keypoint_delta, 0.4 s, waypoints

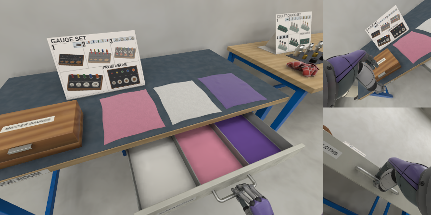R 264 570 194, -31 47 83, -16 -88 44, 0, tips 14 42 123, 21 51 124, 4 51 122, -12 54 121. L -349 192 174, 0 100 -1, 35 0 -94, 61, tips 15 -9 125, 21 -84 125, 4 -85 125, -12 -85 122. Base. Head -20 41. Camera 1295, 0 66 75, 100 0 0

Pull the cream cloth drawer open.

R504497487500500500500500500t505529485i498484492m500497498r501498499 L499500499503500496499500504t500500500i500500500m500500500r500500500
